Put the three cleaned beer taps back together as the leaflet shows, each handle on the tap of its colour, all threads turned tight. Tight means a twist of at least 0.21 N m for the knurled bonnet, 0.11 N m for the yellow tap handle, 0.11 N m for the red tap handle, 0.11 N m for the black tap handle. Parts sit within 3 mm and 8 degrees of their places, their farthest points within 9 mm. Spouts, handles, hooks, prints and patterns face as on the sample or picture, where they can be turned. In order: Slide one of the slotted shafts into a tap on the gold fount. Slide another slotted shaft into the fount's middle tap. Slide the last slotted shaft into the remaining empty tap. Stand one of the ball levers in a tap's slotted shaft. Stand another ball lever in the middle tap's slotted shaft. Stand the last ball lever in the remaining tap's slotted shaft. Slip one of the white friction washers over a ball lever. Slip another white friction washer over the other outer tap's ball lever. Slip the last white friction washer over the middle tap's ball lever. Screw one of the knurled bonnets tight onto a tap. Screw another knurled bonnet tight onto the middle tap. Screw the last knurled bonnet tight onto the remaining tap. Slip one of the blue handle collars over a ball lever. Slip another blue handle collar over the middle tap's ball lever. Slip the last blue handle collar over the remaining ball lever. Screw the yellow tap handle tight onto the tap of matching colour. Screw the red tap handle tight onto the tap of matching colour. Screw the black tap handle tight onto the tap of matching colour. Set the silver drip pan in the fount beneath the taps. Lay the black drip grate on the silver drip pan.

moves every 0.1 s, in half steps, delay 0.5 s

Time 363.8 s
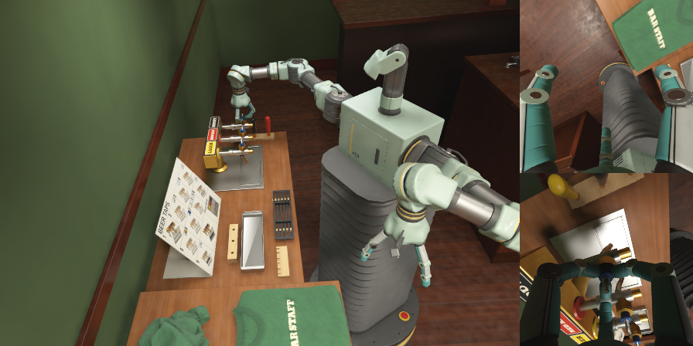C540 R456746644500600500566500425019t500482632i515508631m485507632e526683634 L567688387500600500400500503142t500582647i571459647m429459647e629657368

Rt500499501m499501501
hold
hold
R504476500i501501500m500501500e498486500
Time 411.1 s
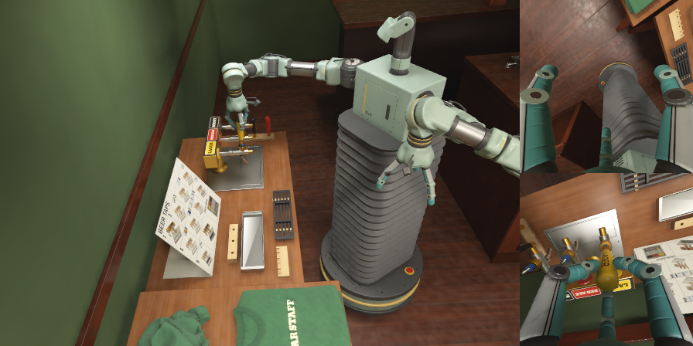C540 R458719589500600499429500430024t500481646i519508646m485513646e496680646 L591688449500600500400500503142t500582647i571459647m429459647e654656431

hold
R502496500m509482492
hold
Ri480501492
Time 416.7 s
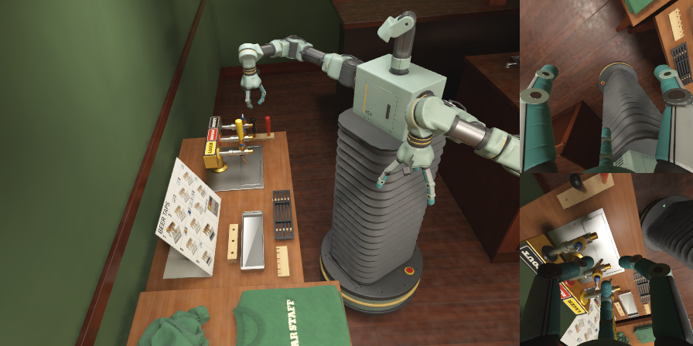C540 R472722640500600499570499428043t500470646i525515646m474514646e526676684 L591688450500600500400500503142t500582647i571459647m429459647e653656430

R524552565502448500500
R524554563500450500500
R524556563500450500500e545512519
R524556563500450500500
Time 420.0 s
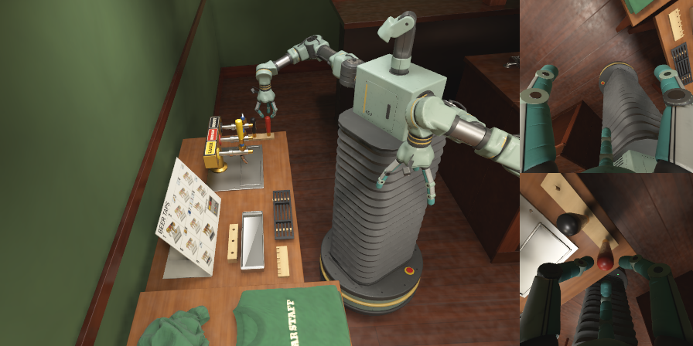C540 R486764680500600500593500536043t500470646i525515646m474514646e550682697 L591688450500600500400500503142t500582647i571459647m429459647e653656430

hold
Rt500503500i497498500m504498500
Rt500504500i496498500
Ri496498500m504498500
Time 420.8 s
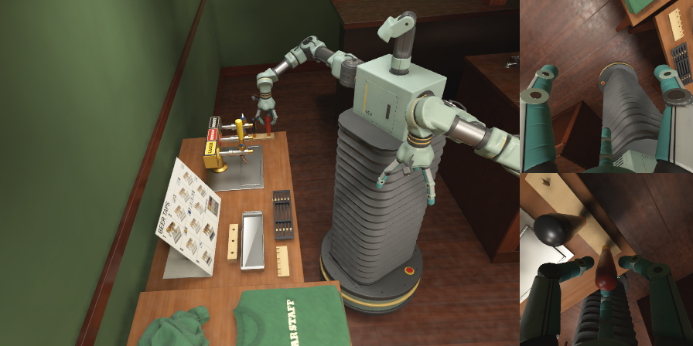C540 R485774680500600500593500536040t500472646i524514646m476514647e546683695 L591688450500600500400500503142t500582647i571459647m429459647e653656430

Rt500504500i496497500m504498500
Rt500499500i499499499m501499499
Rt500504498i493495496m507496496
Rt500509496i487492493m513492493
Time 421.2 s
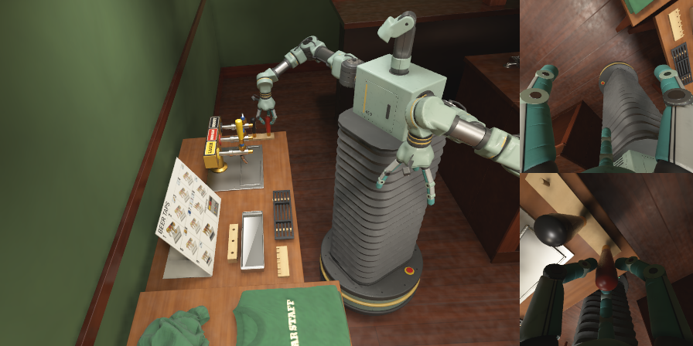C540 R485774680500600500593500536029t500477646i519511647m481511647e546683695 L591688450500600500400500503142t500582647i571459647m429459647e653656430

Rt500513494i484491491m516491491
Ri484492492m515492492
hold
hold
R502478498i485491492
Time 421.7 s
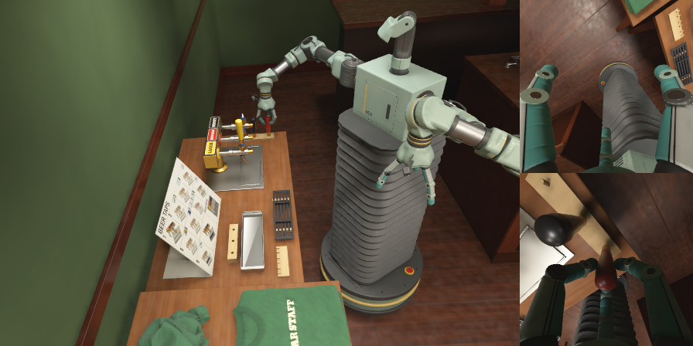C540 R485774680500600500593500536026t500478646i518510647m482510646e546683695 L591688450500600500400500503142t500582647i571459647m429459647e653656430

R502458498
R504442498e520498507
R504432496e520498507
R500416486e514496506
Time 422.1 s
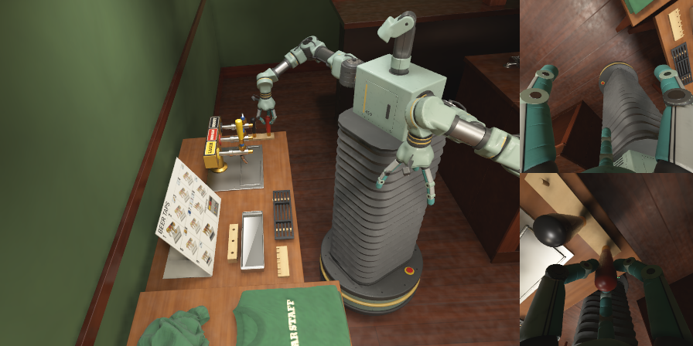C540 R485774680500600500593500536024t500479646i517510646m483509646e546683695 L591688450500600500400500503142t500582647i571459647m429459647e653656430

R493398474
R485388450
R478386431
R472390411
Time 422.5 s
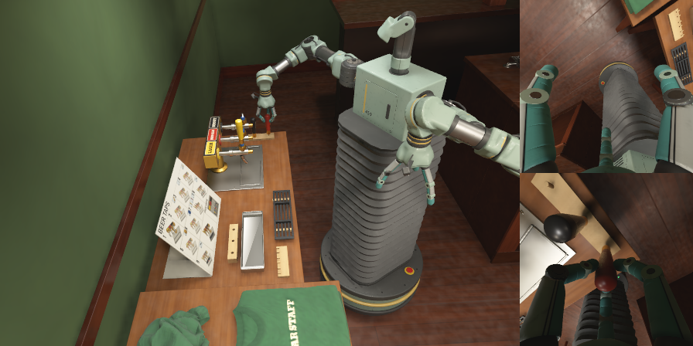C540 R485770680500600500593500536024t500479646i517510646m483509646e548682696 L591688450500600500400500503142t500582647i571459647m429459647e653656430

R467398401
R463404395
R459410391
R455412389
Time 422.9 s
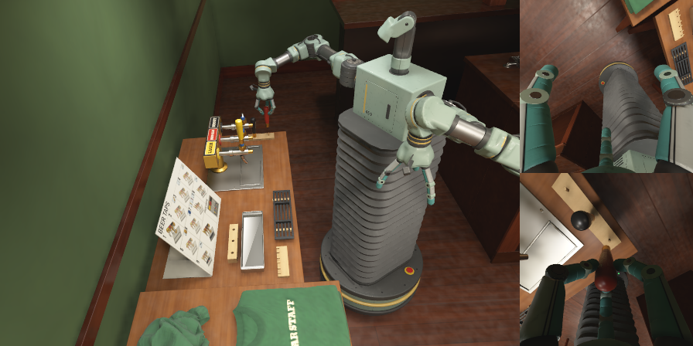C540 R484755676500600500593500536024t500479646i517510646m483509646e550681697 L591688450500600500400500503142t500582647i571459647m429459647e653656430

R453414389
R451416389
R449416389
R447416391e404472419 Le498498500
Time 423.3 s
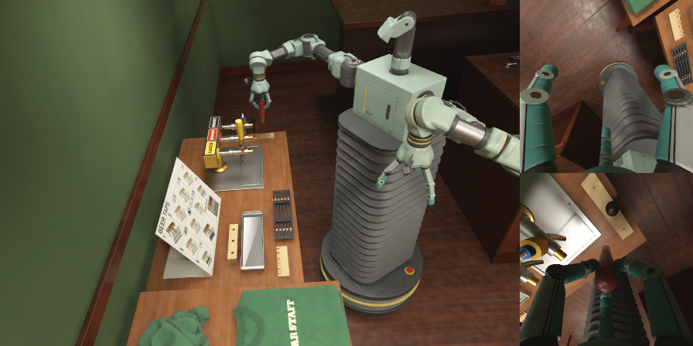C540 R478737659500600501593500536024t500479646i517510646m483509646e538678692 L591688450500600500400500503142t500582647i571459647m429459647e653656430

R445418395
R447424405
R454434417
R464454437
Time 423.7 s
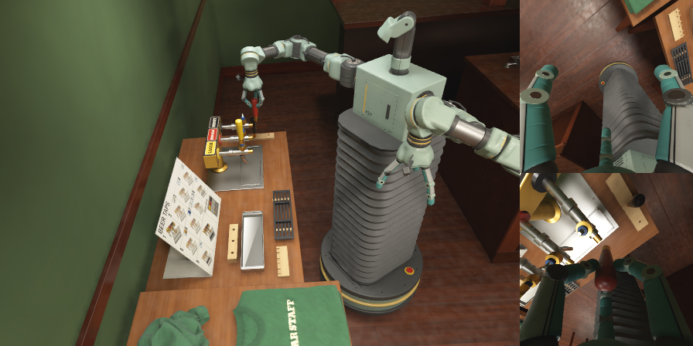C540 R471725643500600501593500536024t500479646i517510646m483509646e527677685 L591688450500600500400500503142t500582647i571459647m429459647e653656430

R475472455
R485486474
hold
R500496498498502500500
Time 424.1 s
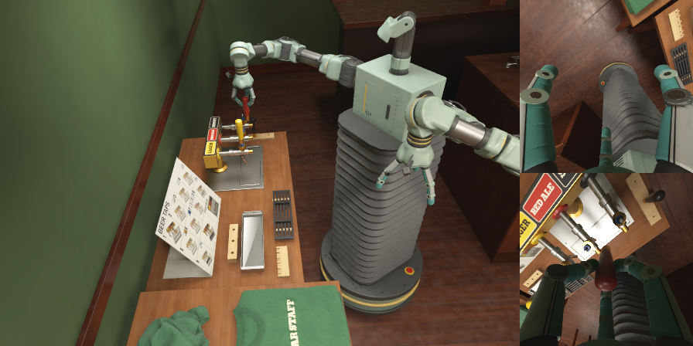C540 R462712626500600500593500536024t500479646i517510646m483509646e512672672 L591688450500600500400500503142t500582647i571459647m429459647e653656431

hold
R502498500
hold
hold
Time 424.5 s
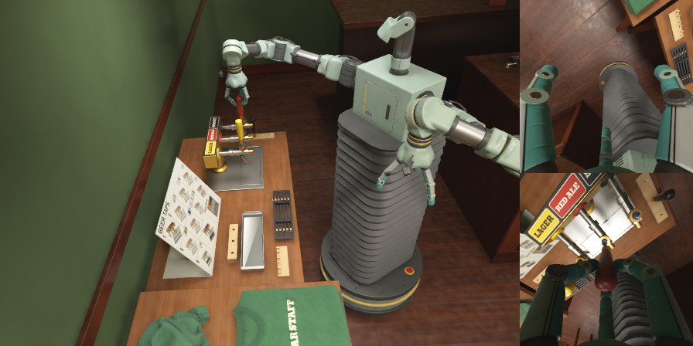C540 R457707617500600501593500536024t500479646i517510646m483509646e506669663 L591689449500600500400500503142t500582647i571459647m429459647e654656431

hold
hold
R504514502500498502500
R504530502502496502500
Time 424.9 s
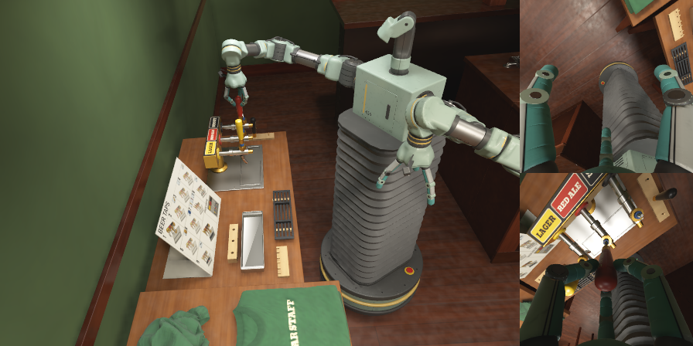C540 R457707617500600500594500535024t500479646i517510646m483509646e506669663 L591688450500600500400500503142t500582647i571459647m429459647e654656431

R504538502502494502500
R504534502
R504530502
R504528502m515493493
R504528502
R504524500
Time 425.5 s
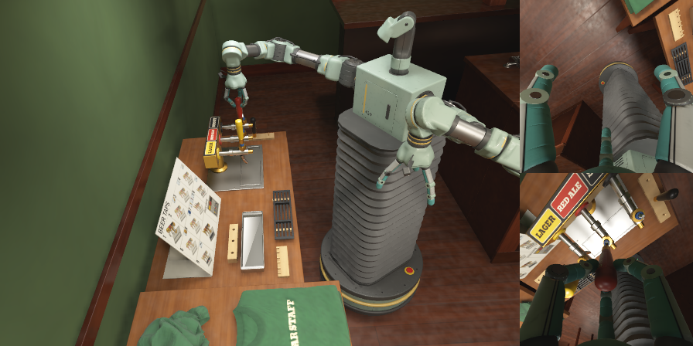C540 R457710617500600500593500536024t500479646i517510646m483509646e506671664 L591688450500600500400500503142t500582647i571459647m429459647e654656431

R502516500
hold
hold
hold
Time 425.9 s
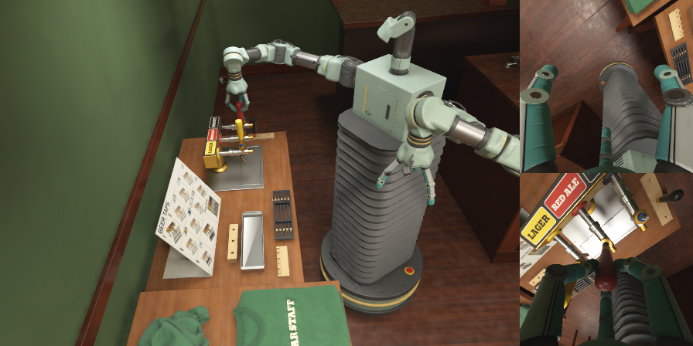C540 R457716617499600501593500538024t500479646i517510646m483509646e507673665 L591688450500600500400500503142t500582647i571459647m429459647e654656431

hold
hold
hold
R502500502
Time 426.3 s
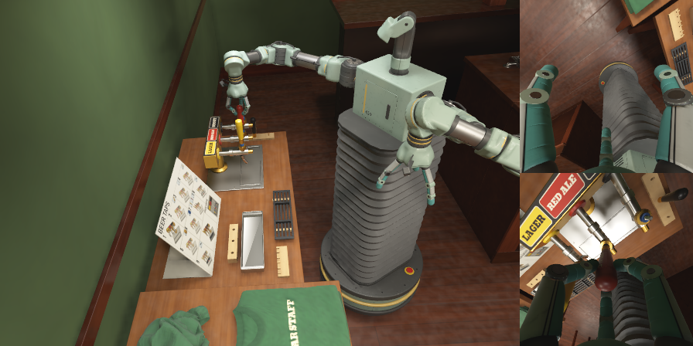C540 R457718617499600501593500538024t500479645i517510646m483509646e507674665 L591688450500600500400500503142t500582647i571459647m429459647e654656431

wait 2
R502500502500532500500
R502500502498566500500
R502500500498604500500
R504500500498626500500
R504500500500638500500
R504500502500644502500
R502500500500646502500
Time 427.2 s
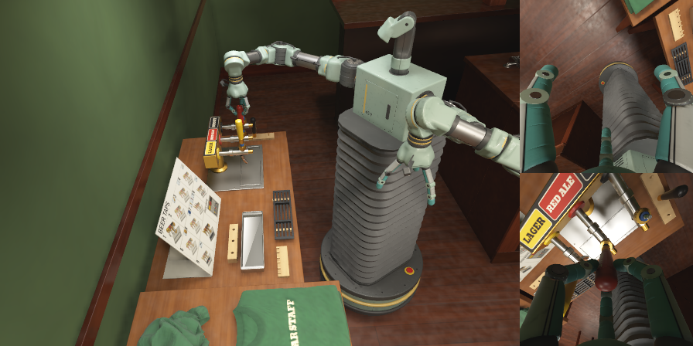C540 R457719617499600500597501525024t500479645i517510646m483510646e507674665 L591688449500600500400500503142t500582647i571459647m429459647e654656431

R502500500500646502500
R502500500498646500500
R504500500498646500500
R502500502498646500500e496508496
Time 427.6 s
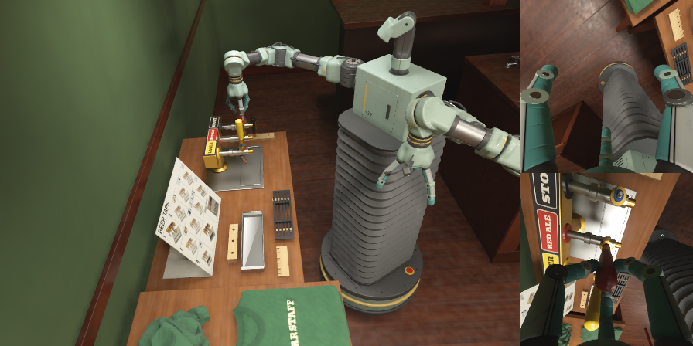C540 R457719617499600500593500464024t500479645i518510646m483510646e506676665 L591688449500600500400500503142t500582647i571459647m429459647e654656431

R502500500500646500500
R502500500500646500500e496498496
R502500500500644502500
R502500502500634502500e496498496
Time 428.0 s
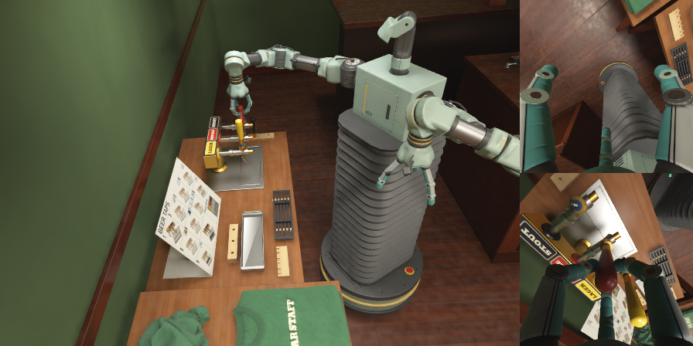C540 R457719617499600500538501407024t500479645i518510646m484510646e506678664 L591688449500600500400500503142t500582647i571459647m429459647e654656431

R502500502498616502500
R502500502498580500500
Rm514492493
hold
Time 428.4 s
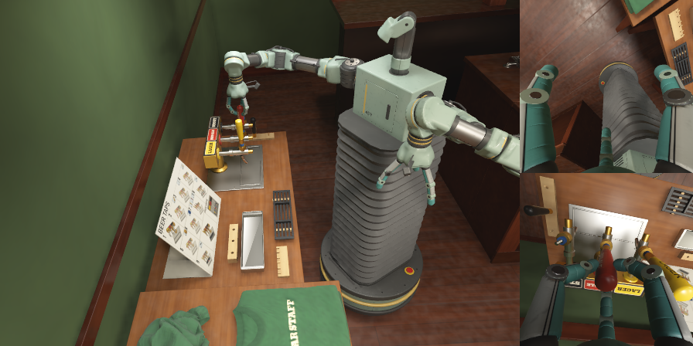C540 R457719617499600501458500409024t500479645i518510646m484510646e506680664 L591688449500600500400500503142t500582647i571459647m429459647e654656431

hold
hold
hold
R502498500
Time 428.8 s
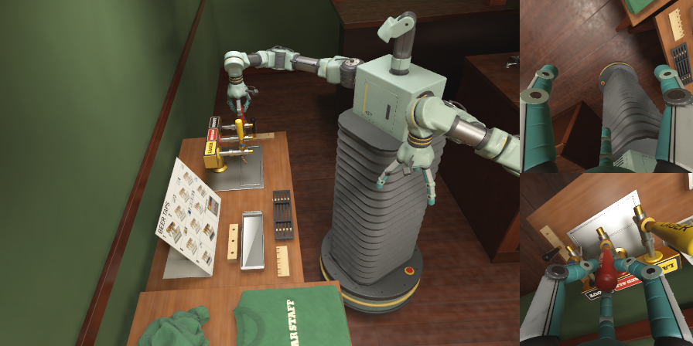C540 R457719617499600500414499448024t500479645i518510646m484510646e506680664 L591688449500600500400500503142t500582647i571459647m429459647e654656431

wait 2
R502498502
Rt500507497i490495496m508495496
Rt500501500i498499500m502499500
Rt500499500i501500500m499501500
Rt500498500i502501500m498501500
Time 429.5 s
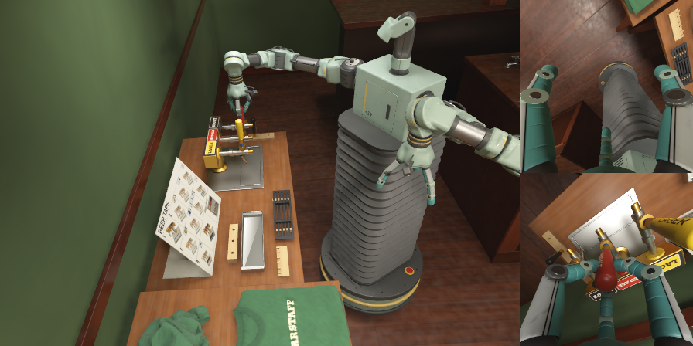C540 R457719617499600500412500452024t500479645i517510646m483509646e506680664 L591688450500600500400500503142t500582647i571459647m429459647e654656431

Rt500498499i502501499
Rt500498500m499501500
Rt500499500
Ri502501500m497502500
R504496500500488500500t500499501i502501501
R504498500500458500500i502501501
R502500500502424500500t500499501
R502500500502392500500t500499500
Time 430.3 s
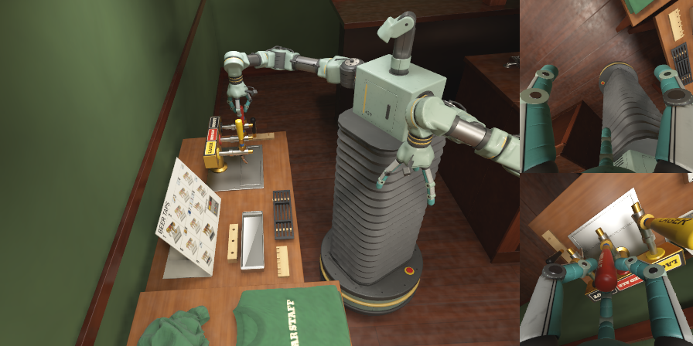C540 R457719617499600500412500452030t500476646i520511646m481511646e506680664 L591688450500600500400500503142t500582647i571459647m429459647e654656431

R502498500502372500500
R502496500500360500500i500501500
R504496500500356500500
R504496500500354498500
R502496500502354500500
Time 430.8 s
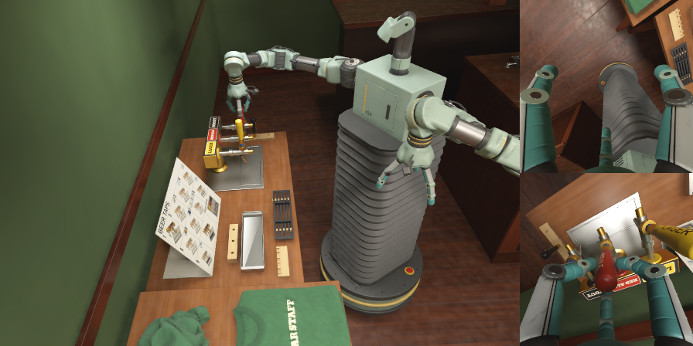C540 R457719617499600500423500437034t500475647i522512646m478513646e506679664 L591688450500600500400500503142t500582647i571459647m429459647e654656431

R502496500502354500500
R502498500502354500500
R502498500502354498500
R502498502500354498500
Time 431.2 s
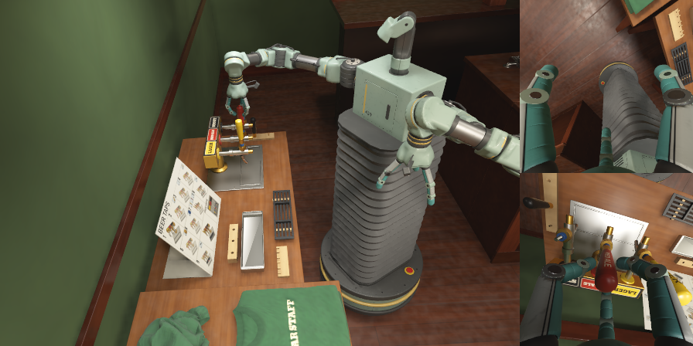C540 R457719617499600500486500401035t500474646i522513647m478513646e506677665 L591688450500600500400500503142t500582647i571459647m429459647e654656431

R502496502500354498500
R504496502500354500500
R502496500500354500500
R504498500502354500500
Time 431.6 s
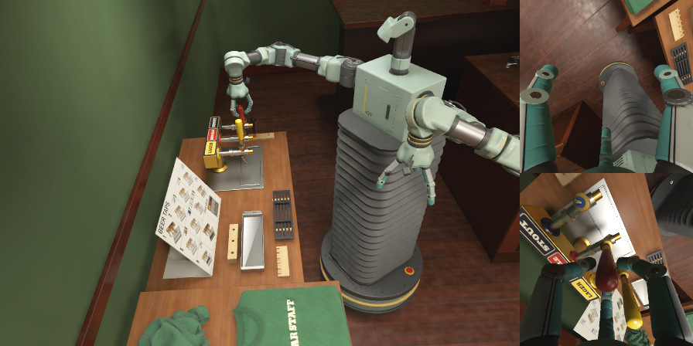C540 R457719617499600500562501422035t500474646i522513647m478513646e507675665 L591688450500600500400500503142t500582647i571459647m429459647e654656431

R502496500502352500500
R502496500502352500500
R502496500500354498500
R502496500500354498500
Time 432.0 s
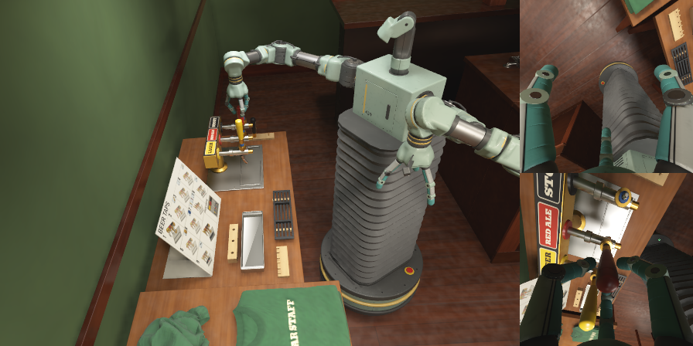C540 R457719617500600500600500502035t500474646i522513647m478513646e507672665 L591688450500600500400500503142t500582647i571459647m429459647e654656431

R502498502500354500500
R504496500500354500500
R504498502500354500500
R502496500502354500500
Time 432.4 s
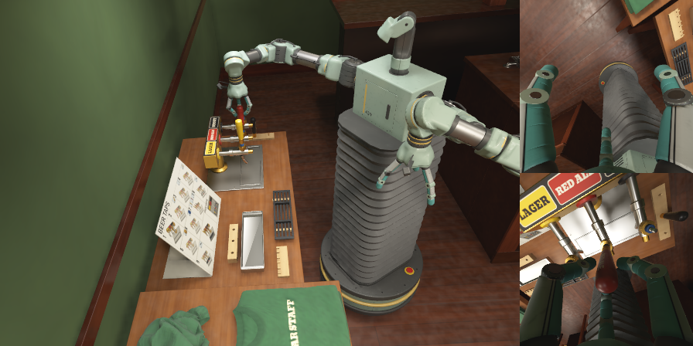C540 R457719617499600501574500567035t500474646i522513647m478513646e507671665 L591688450500600500400500503142t500582647i571459647m429459647e654656431

R502498500502354498500
R502496500502360500500
R502496500500374500500
R502496500500400500500
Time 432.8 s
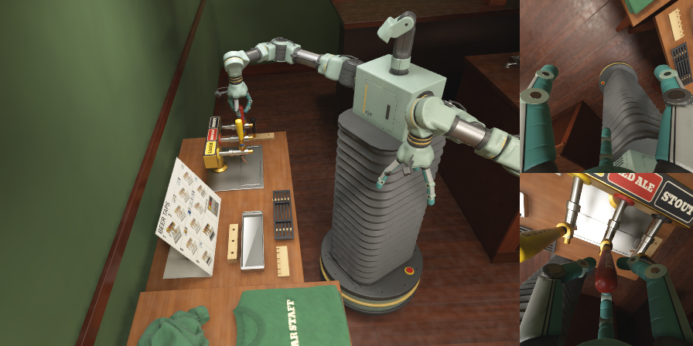C540 R457719617500600500492500600035t500474646i522513647m478513646e507669666 L591688450500600500400500503142t500582647i571459647m429459647e654656431

R504498502500436498500
hold
hold
Rt500504500i496497500m503498500
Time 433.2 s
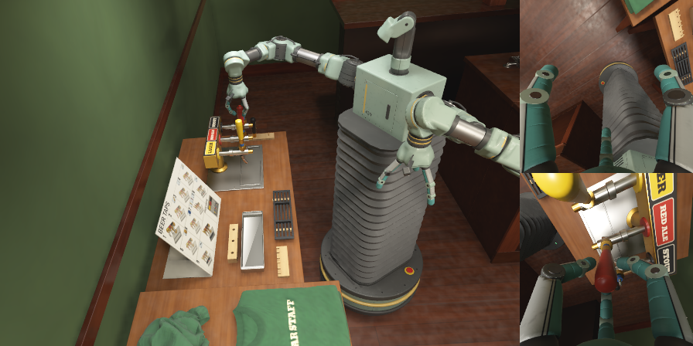C540 R457719617500600501429499570035t500474646i522513647m478513646e507668665 L591688450500600500400500503142t500582647i571459647m429459647e654656431

hold
Rt500504500i496497500
Rt500504500i496497500m503498500
Rt500504500i495497500m503498500
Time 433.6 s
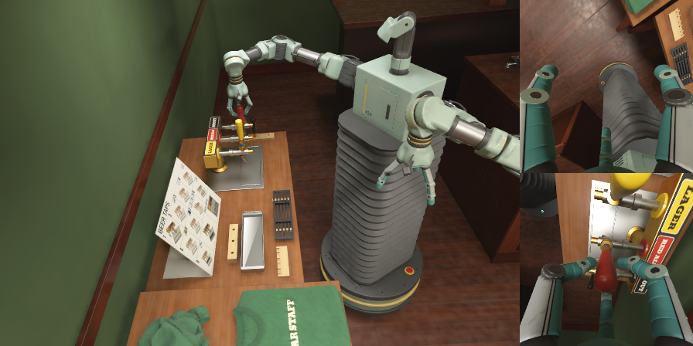C540 R457719617500600501406500533035t500474646i522513647m478513646e508667665 L591688450500600500400500503142t500582647i571459647m429459647e654656431

Rt500501500i498499499m501500500
Rt500505498i492496496m507496497
Rt500510495i486492492m513492493
R502498500500512502500t500513493i483490490m516491491
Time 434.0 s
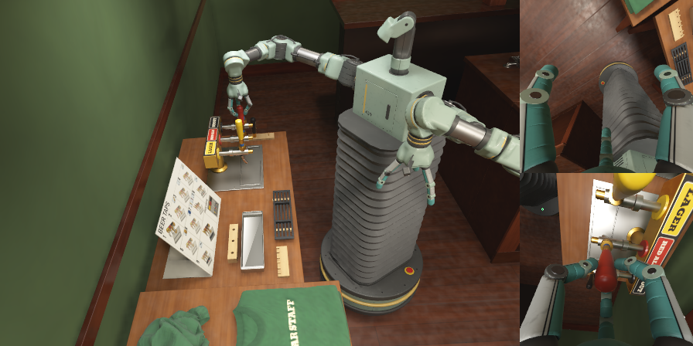C540 R457719617500600501405500532027t500478647i518511647m481511646e508667665 L591688450500600500400500503142t500582647i571459647m429459647e654656431

R502496500500542502500t500512494i484491491m515491492
R502496500500578502500
R502496500500610500500e496500494
R504496500498630500500
R504496500498642500500
R504496500498646502500
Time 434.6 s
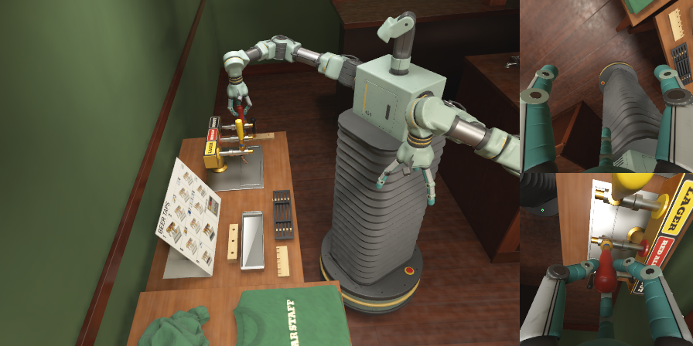C540 R457719617500600501406499535024t500480646i517510646m483510646e508667665 L591688450500600500400500503142t500582647i571459647m429459647e654656431

R504496500500648502500
R502496500500648502500
R502496500500648500500
R502496500498648500500
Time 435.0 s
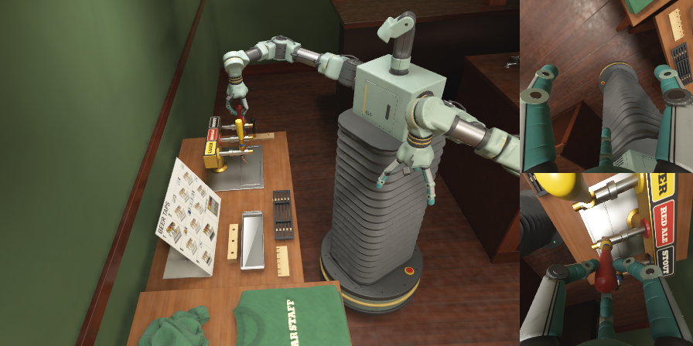C540 R457719617500600501442499581024t500480646i517510646m483510646e508667665 L591688450500600500400500503142t500582647i571459647m429459647e654656431

R502496500498648502500
R504496500500648502500
R504496502500648502500
R504496500500648502500
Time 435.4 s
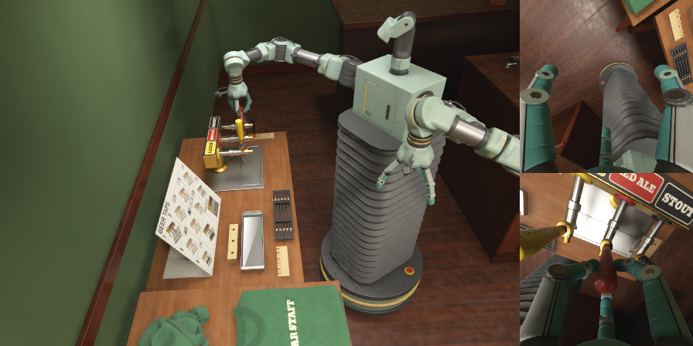C540 R457719617500600500520500598024t500480646i517510646m483510646e507669665 L591688450500600500400500503142t500582647i571459647m429459647e654656431

R502496500498648502500
R502496500498648502500
R502496500498648500500
R504496500498648500500
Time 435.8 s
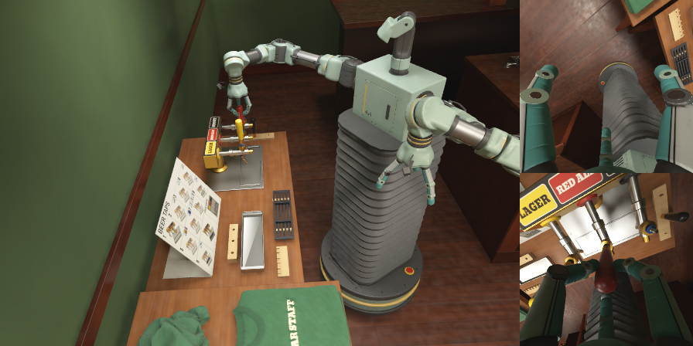C540 R457719617500600500586500552024t500480646i517510646m483510646e507671665 L591688450500600500400500503142t500582647i571459647m429459647e654656431

R502496500500648500500
R504496500500648500500e496506494
R502496500500648502500
R504496500500650502500
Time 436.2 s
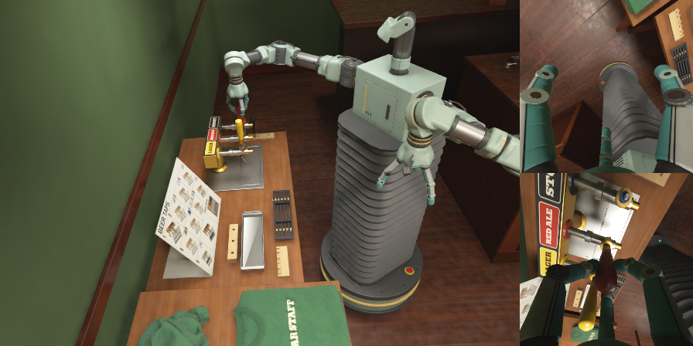C540 R457719617499600500596501472024t500480646i517510646m483510646e507674665 L591688450500600500400500503142t500582647i571459647m429459647e654656431

R504496500498650502500
R502496500498648502500
R502496500498648500500
R502498500498644500500
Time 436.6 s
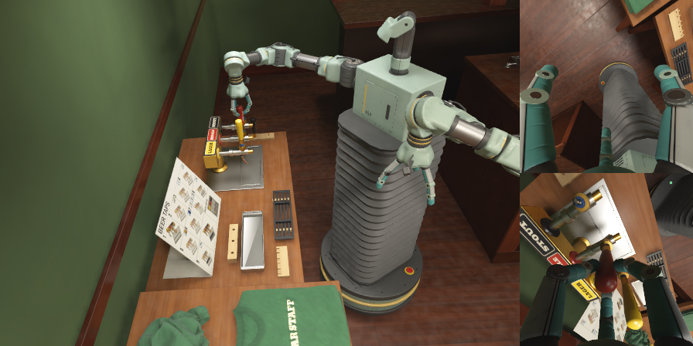C540 R457719617499600500535501406024t500480646i517510646m483510646e506676665 L591688450500600500400500503142t500582647i571459647m429459647e654656431

R504498500500634500500
R504498502500610500500
R502496502500570502500
hold
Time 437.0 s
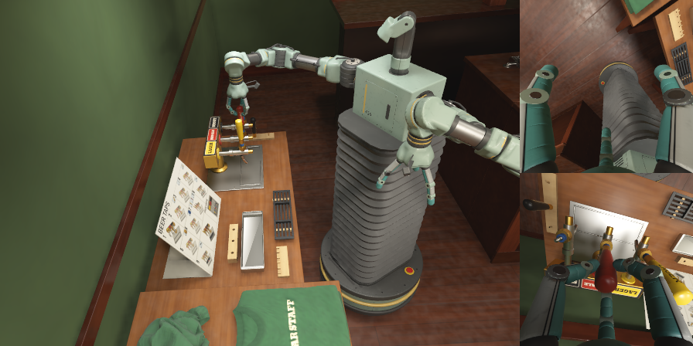C540 R457719617499600501455500411024t500480646i517510646m483510646e506678664 L591688450500600500400500503142t500582647i571459647m429459647e654656431

R502496500i485491492m514490492
R504496500500504500500
hold
hold
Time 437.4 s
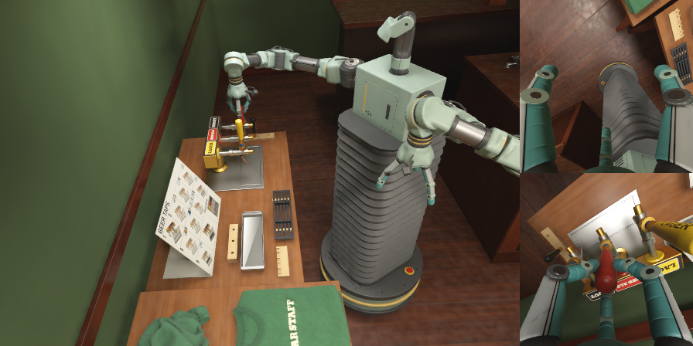C540 R457719617500600501410500456024t500480646i517510646m483510646e506680664 L591688450500600500400500503142t500582647i571459647m429459647e654656431

hold
hold
hold
R504494500
